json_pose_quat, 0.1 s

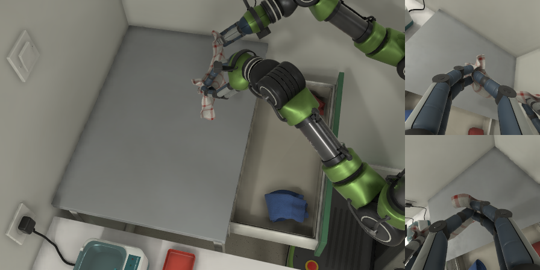R 542 -156 403, 71 5 -71, -30 -88 -36, 0, tips 0 -6 144, 12 4 146, -12 3 146. L 536 -1 403, 70 1 -71, 32 -90 30, 0, tips 0 10 147, 12 -7 148, -12 -4 148. Base. Camera 304 627 1277, 20 -48 -85, -96 -28 -7
{"right": {"position": [0.542, -0.156, 0.403], "rotation": [0.116, -0.898, 0.213, -0.366], "gripper": 0.000, "thumb": [0.000, -0.006, 0.144], "index": [0.012, 0.004, 0.146], "middle": [-0.012, 0.003, 0.146]}, "left": {"position": [0.536, -0.001, 0.403], "rotation": [0.082, 0.901, 0.209, 0.371], "gripper": 0.000, "thumb": [0.000, 0.010, 0.147], "index": [0.012, -0.007, 0.148], "middle": [-0.012, -0.004, 0.148]}, "base": [0.000, 0.000, 0.000]}

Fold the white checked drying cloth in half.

{"right": {"position": [0.543, -0.156, 0.403], "thumb": [0.000, 0.015, 0.131], "index": [0.012, -0.014, 0.137], "middle": [-0.012, -0.015, 0.137]}, "left": {"thumb": [0.000, -0.018, 0.131], "index": [0.012, 0.016, 0.136], "middle": [-0.012, 0.017, 0.136]}}
